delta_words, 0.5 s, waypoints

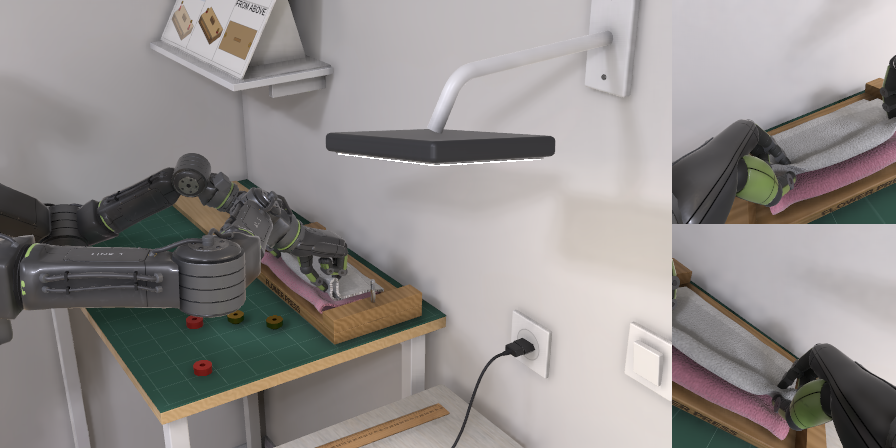R -35 742 1426, 14 99 10, 86 -17 49, 0, tips 16 39 122, 16 58 124, 7 44 65, -10 42 58, -22 41 52. L -127 747 1582, 32 92 -24, -85 17 -50, 0, tips 16 -38 123, 17 -57 124, 7 -44 65, -10 -42 58, -22 -41 53. Base. Camera 805, -1 40 92, 100 3 0

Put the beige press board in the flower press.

R left 9 up 12 near 5 tipaway 0 open 32t499475502i499521502m499499509r500499507l501499508 L left 9 up 13 near 4 tipaway 0 open 31t500524501i499479501m499501509r500501508l501501506 B500500500
